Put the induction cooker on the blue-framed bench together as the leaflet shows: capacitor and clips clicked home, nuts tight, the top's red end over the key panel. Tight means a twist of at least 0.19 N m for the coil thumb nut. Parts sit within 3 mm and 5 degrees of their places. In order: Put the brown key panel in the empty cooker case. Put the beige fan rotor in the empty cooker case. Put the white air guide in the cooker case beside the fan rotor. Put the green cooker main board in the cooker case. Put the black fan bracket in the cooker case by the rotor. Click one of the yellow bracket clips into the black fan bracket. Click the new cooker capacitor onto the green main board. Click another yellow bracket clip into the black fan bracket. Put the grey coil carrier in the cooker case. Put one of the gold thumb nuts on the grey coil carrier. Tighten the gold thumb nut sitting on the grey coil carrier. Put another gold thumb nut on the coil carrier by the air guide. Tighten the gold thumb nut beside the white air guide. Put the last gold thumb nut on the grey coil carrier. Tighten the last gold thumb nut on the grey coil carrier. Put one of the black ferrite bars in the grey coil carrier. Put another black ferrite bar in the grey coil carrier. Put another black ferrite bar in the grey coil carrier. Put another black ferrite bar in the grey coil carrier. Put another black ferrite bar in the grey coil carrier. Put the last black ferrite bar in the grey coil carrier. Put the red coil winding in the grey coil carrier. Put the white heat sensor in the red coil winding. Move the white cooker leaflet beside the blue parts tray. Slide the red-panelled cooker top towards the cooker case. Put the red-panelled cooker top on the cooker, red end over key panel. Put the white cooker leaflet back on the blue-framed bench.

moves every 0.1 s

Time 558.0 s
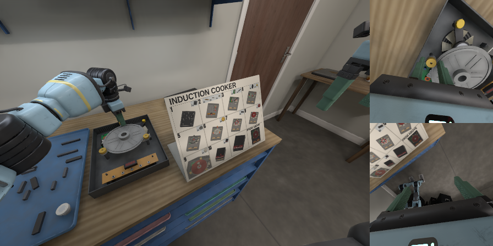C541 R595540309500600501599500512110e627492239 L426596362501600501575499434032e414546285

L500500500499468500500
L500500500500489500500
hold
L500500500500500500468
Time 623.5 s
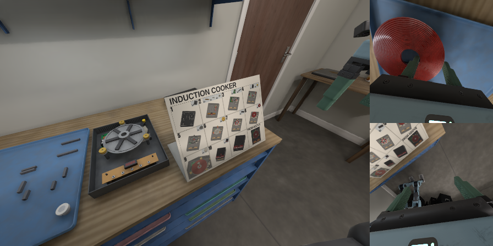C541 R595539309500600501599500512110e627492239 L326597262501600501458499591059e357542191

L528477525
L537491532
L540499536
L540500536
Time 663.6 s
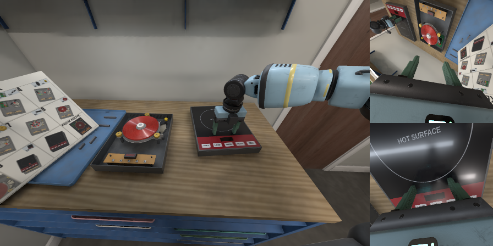C541 R543598345500600501600500507079e598524294 L396528308553568550416550521059e357541223

R476509470
R476509470e496504503
R477509472e498511504
R481508476
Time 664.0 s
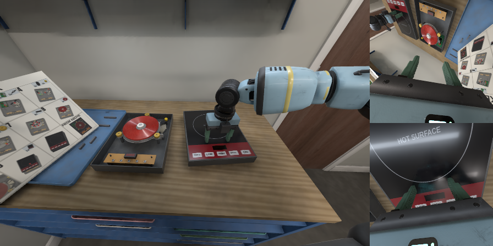C541 R533598334500600501600500507079e597524295 L396528308553568550416550521059e357541223

R489508484
R495508492
hold
hold
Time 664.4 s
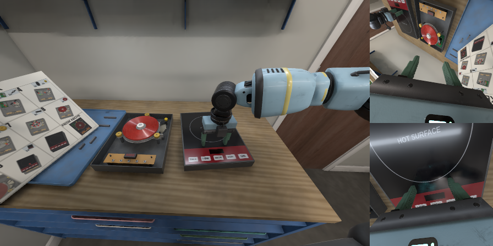C541 R530598330500600501600500507079e596524295 L396528308553568550416550521059e357541223

R500493498 L510507505497495500520
R502480498 L520514510494489500500
R506476503500494500500 L528518513493486500500
R511484505499488500500 L532519514492485500500
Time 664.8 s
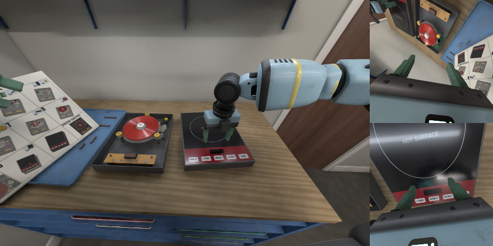C541 R532591330500600500599500513080e597521294 L405534312545573552414551503079e358541226

R512492507499484500500 L534521515491483500500
R513497507500483500500 L534522515491483500500
R514499507500482499500 L534522515491483500500
R514500508499482499500e507508499 L534522514491483500500
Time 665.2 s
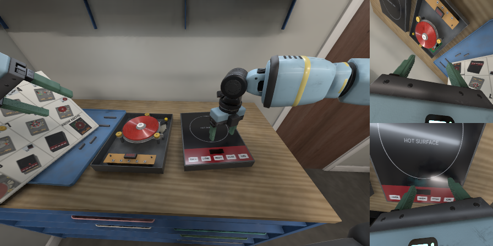C541 R538589333501600500592499539080e601521292 L420544319532580551417549474079e362542238

R514500508499482500500e507508499 L534522514491483499500
R515501508500483500500 L534522514491483499500
R515500508500483499500 L534521514491483500500e522494535
R515500507500482499500 L534522513491483500500
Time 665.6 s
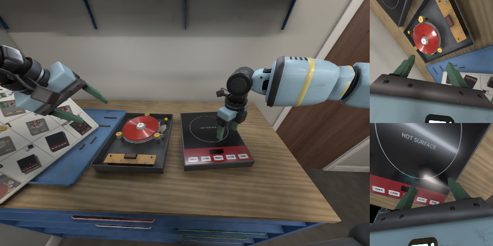C541 R544590337502600499579499561080e603524291 L435554325520587545427544447079e370541253

R514500508500482500500 L534522513491483500500
R514501508499482500500 L535523513490483500500
R514500508499482500500 L535521513491483500500
R515500507500483500500 L534521513491483500500
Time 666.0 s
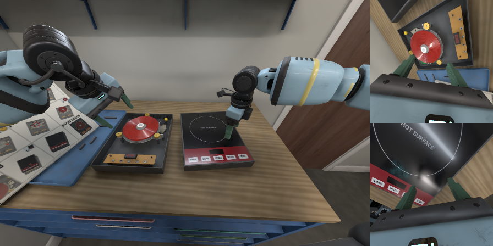C541 R550590340502600499559500581080e606525290 L450563330509593536444535425079e384541268

R515500507500483499500 L534522512491483500500
R514500508500482499500e505505498 L535522512491483500500
R514501508500482500500e506507498 L535522512491483500500
R515501508500483500500 L535521513491483499500
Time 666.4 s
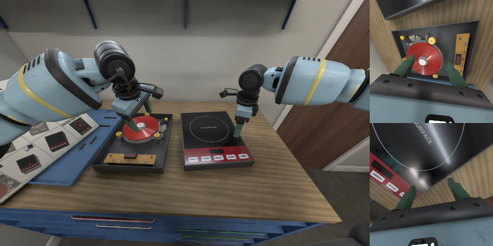C541 R557590343503600500536499593080e608526289 L465572335501597524466522409079e401541280

R515500508500483499500 L535520512491483499500
R514500507499482499500 L535521512491483500500
R513501507499482500500 L535522512492484500500
R513501507500482500500 L535521511492484500500
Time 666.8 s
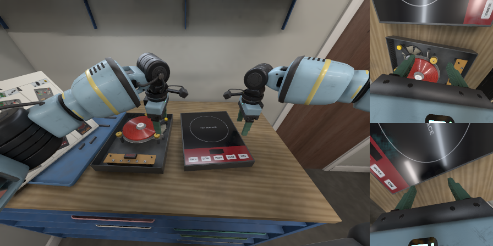C541 R563590347504600500510500600080e610527288 L480581341497600510490509401079e421544287

R512502507500483500500 L532521510492484500500
R510505506500485500500 L528522509492485500500
R507514504500491499500 L518525506495491500500
R505521502 L509526503
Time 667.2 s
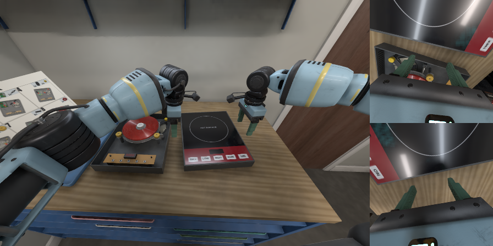C541 R567594349505600500492500600080e611529288 L490591344496600499508499400079e439546289

R502515501 L502517502
R500505501 L500506501
hold
R500500499
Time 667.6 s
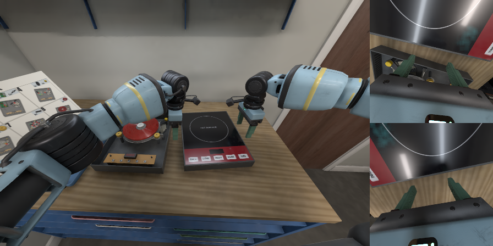C541 R567597349505600501492500600080e611530288 L491594344496600499507500400079e440549289

hold
hold
L499500500
L498500499
hold
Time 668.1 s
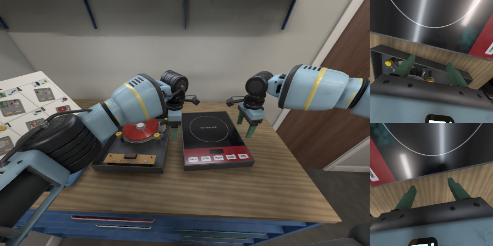C541 R567597349505600501492500600080e611530288 L490594344496600500507500400079e439549289

L500500500
hold
hold
R498509502500501501500 L507509501
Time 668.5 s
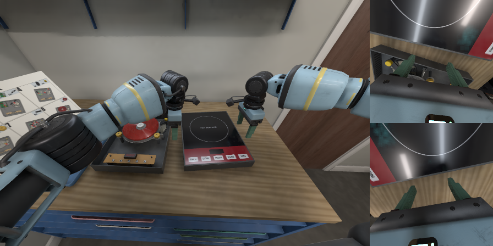C541 R567597349505600501492500600080e611530288 L491595344496600500507500400079e440549289

R495518504 L513519501501500500500
R496521504e497512504 L511523501e507507498
R498516502501500501500 L505521501e504508499
R498513500 L502518500
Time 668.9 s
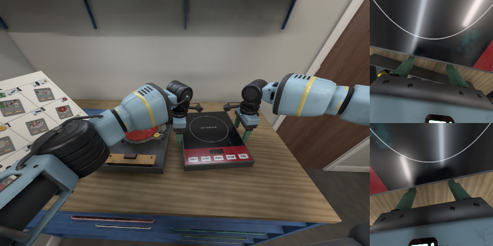C541 R565605350503600501493499600080e610534290 L495604344496600500507500400079e443552288

R499512499 L501515499
L501508500
R500502500
hold
hold
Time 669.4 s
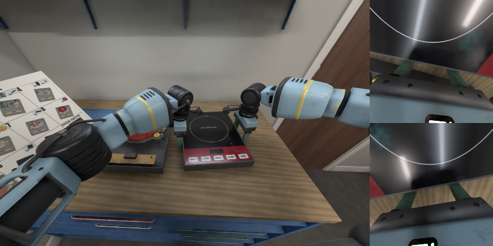C541 R565607350503600501493499600080e610536290 L495607344496600500507501400079e444554288

R498501500 L501500499
R495501500 L504500500
R493500500 L507500500
R492499499500500500500 L509500500
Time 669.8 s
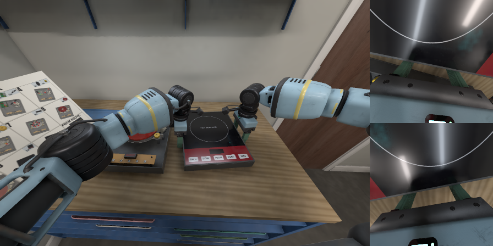C541 R565607350504600501493499600080e609536291 L495607344496600500507500400080e445554288

R489498499 L512499501
R487496499 L513497501500500499500
L513496500
hold
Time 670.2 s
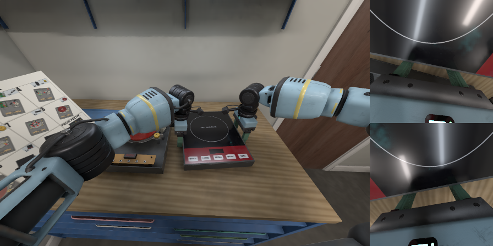C541 R565607350505600501494499600080e609535290 L495607345495600500506500400080e446554288

R486495498
hold
hold
R486488498 L514487498
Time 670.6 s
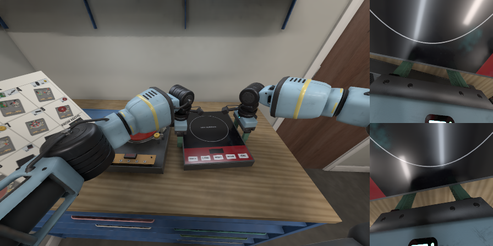C541 R565607350505600501494499600080e609535290 L495607345495600499506500400080e446554288

R486478498 L514478498
R486469499 L514469498
R486464498 L514464498
R486461498 L514461498
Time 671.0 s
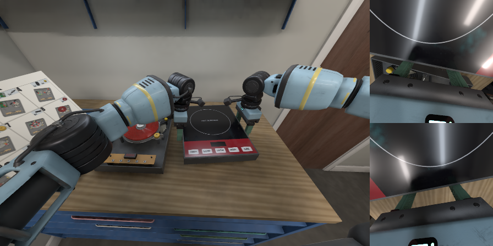C541 R565595350505600501494499600080e609531289 L495595345495600500506500400080e446548288

R486461498 L514461498
R486465498 L514466498500499498500
R486472498 L514472498
R486482498 L514483498
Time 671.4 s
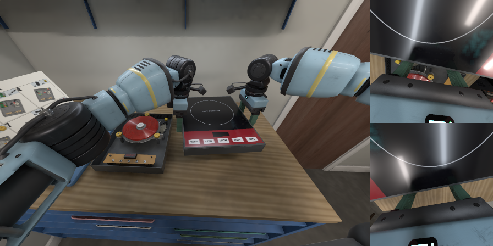C541 R565583350505600501494499600080e609525288 L495583345495600500506500400080e447541288

R486491498500499501500
L513496497
R486496498
hold
hold
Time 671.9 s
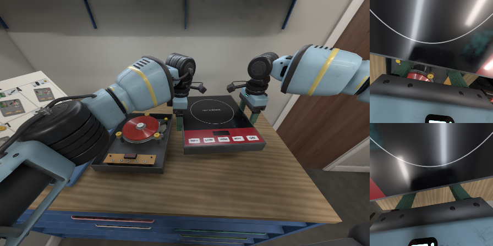C541 R565583350505600501494500600080e609524288 L495582345495600499506500400080e447540288

B501504503
B503510508
R484496499 B504517513
B505524517
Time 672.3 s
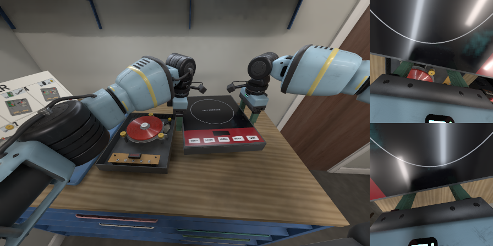C541 R565583350505600501494500600080e608524288 L495582345495600499506500400080e447540288

R484496498500499501500 B507529521
B508532524
L513497498 B508533525
R486496498 B507534525
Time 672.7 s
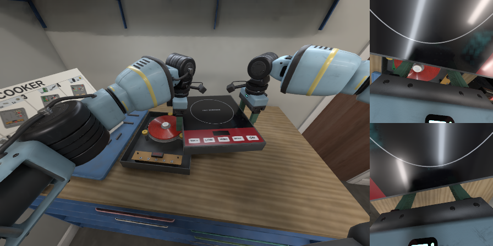C541 R565583350505600500494500600080e609524288 L495582345495600499506499400080e447540288

B507532524
B507529522
B506525519
B505520515
